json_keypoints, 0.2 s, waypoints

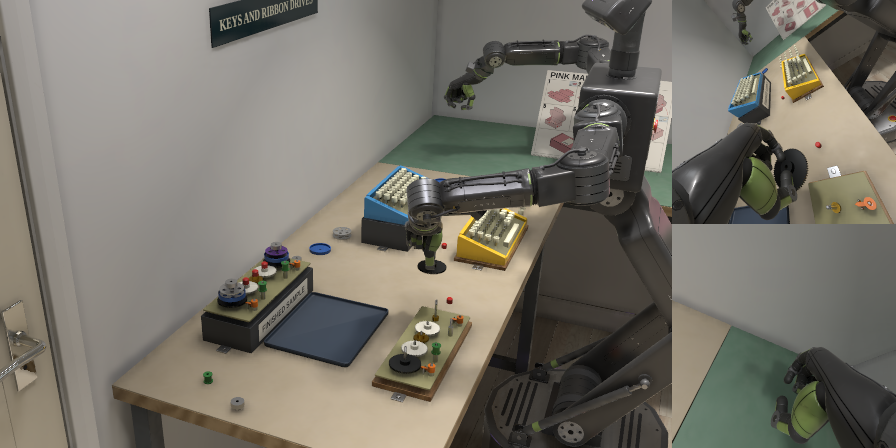R 522 -457 999, 0 0 -100, 94 -33 1, 9, tips 17 30 106, 18 65 108, 6 43 74, -10 40 66, -22 39 59. L 317 540 947, 1 -2 -100, -25 97 -2, 6, tips 18 -31 107, 19 -61 109, 6 -45 63, -10 -42 56, -22 -42 51. Base. Camera -61 1934 1687, 36 -84 -41, -92 -39 0
{"right": {"points": [521.7, -457.0, 1119.2, 508.5, -452.4, 999.1, 536.0, -462.1, 999.3], "thumb": [17.0, 29.8, 106.4], "index": [17.6, 64.6, 107.6], "middle": [5.8, 43.4, 74.3], "ring": [-10.1, 39.9, 66.2], "little": [-21.6, 39.0, 59.2]}, "left": {"points": [316.3, 542.7, 1066.9, 313.8, 552.6, 946.6, 320.3, 527.0, 947.3], "thumb": [18.1, -31.2, 106.9], "index": [18.5, -60.6, 108.6], "middle": [6.2, -44.8, 62.6], "ring": [-10.4, -42.5, 56.1], "little": [-21.9, -41.7, 51.3]}, "base": [0.0, 0.0, 0.000]}

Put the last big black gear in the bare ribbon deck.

{"right": {"points": [522.1, -456.9, 1119.2, 508.8, -452.2, 999.1, 536.3, -461.9, 999.3], "index": [17.7, 65.0, 107.7], "middle": [5.7, 43.5, 74.5], "ring": [-10.2, 40.6, 65.4], "little": [-20.8, 39.5, 58.8]}, "left": {"points": [311.4, 574.7, 1059.5, 309.5, 582.5, 939.4, 314.5, 563.1, 939.7], "thumb": [17.9, -35.1, 104.4], "index": [19.2, -54.9, 105.4], "middle": [6.2, -44.3, 63.3], "ring": [-10.2, -42.4, 56.2], "little": [-21.2, -40.8, 51.9]}, "base": [-0.1, 0.2, 0.000]}
